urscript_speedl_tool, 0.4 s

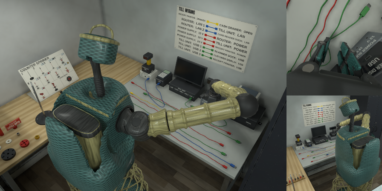R 456 1240 1272, -4 100 2, 34 -1 94, 34. Base. Camera 1314, -2 65 76, 100 3 0

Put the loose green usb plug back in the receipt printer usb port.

speedl(in_tool([0.178, 0.104, 0.022, -0.02, 0.05, 0.48]), a=5)
rq_move(166)
set_base([0.000, 0.000, 0.000])
